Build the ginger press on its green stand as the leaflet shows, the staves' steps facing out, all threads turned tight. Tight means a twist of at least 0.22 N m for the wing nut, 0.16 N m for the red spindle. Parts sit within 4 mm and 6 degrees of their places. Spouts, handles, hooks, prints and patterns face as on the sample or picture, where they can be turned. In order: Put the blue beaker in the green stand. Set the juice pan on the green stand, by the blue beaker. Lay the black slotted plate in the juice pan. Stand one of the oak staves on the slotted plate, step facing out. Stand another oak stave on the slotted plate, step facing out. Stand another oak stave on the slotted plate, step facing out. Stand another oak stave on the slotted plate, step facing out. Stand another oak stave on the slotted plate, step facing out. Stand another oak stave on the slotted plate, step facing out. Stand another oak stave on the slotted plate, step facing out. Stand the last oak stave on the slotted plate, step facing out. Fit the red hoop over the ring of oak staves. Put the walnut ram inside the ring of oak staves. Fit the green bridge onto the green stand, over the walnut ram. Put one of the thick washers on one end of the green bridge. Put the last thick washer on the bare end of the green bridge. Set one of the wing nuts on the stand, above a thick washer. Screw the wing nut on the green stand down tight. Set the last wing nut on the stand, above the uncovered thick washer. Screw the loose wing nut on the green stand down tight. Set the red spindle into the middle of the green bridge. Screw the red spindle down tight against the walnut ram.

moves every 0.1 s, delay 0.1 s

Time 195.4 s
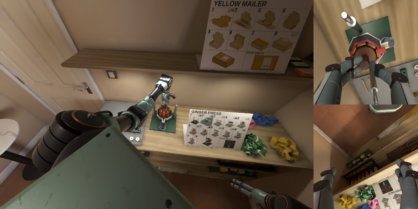C548 R614666254517597519425500566126t500425646i512574647m488574647e557630181 L519660394503600501451502413012t500515645i512486647m488486646e475609326 E541548

L500504499
L499504499
L499505498
L499505498
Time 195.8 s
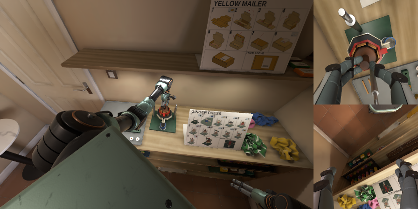C548 R614666254517597519425500566126t500425646i512574647m488574647e557630181 L519662394503600501451502413012t500515645i512486647m488486646e475609326 E541548

L500505499
L500505499
L500505499
L499505499
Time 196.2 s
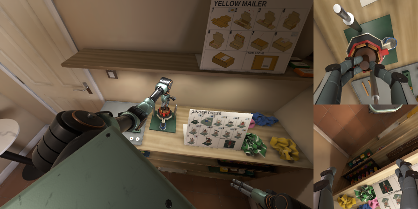C548 R614666254517597519425500566126t500425646i512574647m488574647e557630181 L519665394503600501451502413012t500515645i512486647m488486646e475609326 E541548

L499504499
L499504499
L499505499
L499505499
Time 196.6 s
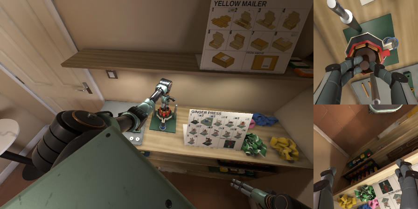C548 R614666254517597519425500566126t500425646i512574647m488574647e557630181 L519668394503600501451502413012t500515645i512486647m488486646e475610325 E541548

L500503499
hold
hold
Lt500489496i500510496m500508497
hold
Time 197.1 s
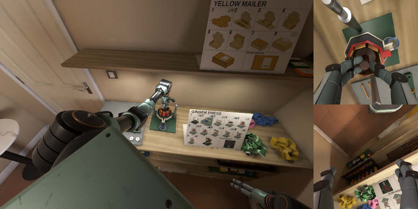C548 R614666254517597519425500566126t500425646i512574647m488574647e557630182 L519669395503600501451503413012t500515645i512486646m488486646e476610326 E541548

Lt500495498i500505498m500504498
Lt500500499i500500501m500500501
Lt500502500i500498500m500498500
Lt500503500i500497500m500497500
Lt500503500i500496499m500496499
Lt500505500i500494500m500494500
hold
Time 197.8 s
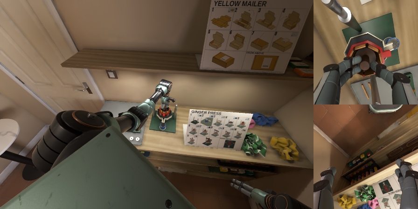C548 R614666254517597519425500566126t500425646i512574647m488574647e557630181 L519669394503600501451502413019t500519645i512482646m488482646e476610325 E541548

Lt500504500m500497501
hold
hold
L499496499
L499491499
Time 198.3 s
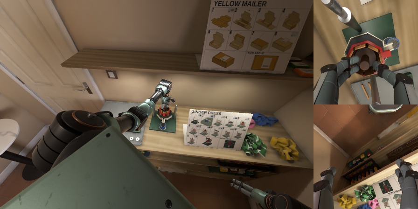C548 R614666254517597519425500566126t500425646i512574647m488574647e557630181 L519669394503600501451503413028t500523645i512478647m488478646e476610325 E541548

L499487498
L498485497
L496486496
L496487496
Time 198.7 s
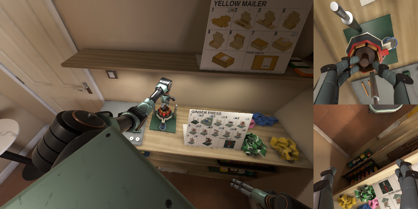C548 R614666254517597519425500566126t500425646i512574647m488574647e557630181 L519665394503600501451503413028t500523645i512478647m488478646e475610325 E541548

L497490496
hold
hold
hold
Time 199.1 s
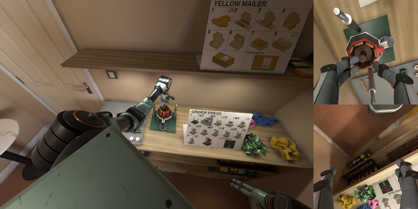C548 R614666254517597519425500566126t500425646i512574647m488574647e558630181 L518661393503600501451503413028t500523645i512478647m488478646e473610325 E541548

Lt500503502i500497501m500497501
Lt500515505i500485504m500485504
Lt500529505i500468504m500466504
Lt500542501i500456500m500459501
